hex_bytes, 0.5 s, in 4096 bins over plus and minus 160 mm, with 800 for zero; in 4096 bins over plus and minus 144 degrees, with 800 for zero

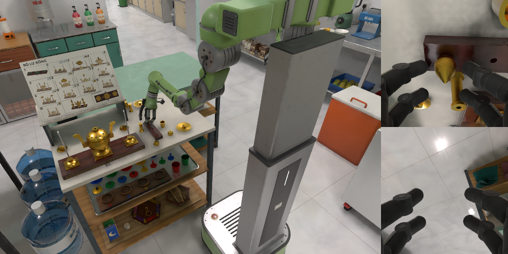R 488 668 1461, -3 97 24, -99 0 -13, 45, tips 18 -31 147, 18 31 147, -18 30 147, -18 -31 147. L -281 854 1182, -32 93 -20, 52 -1 -85, 38, tips 18 27 147, 18 -27 146, -18 -27 147, -18 27 147. Base. Camera 901, -2 61 79, 100 3 0

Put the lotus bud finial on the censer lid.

800800800800800800A308008008008008008008008008008008008007FC803816800800800E1B80075680080089C7FF80089D7FF8007637FF800800800
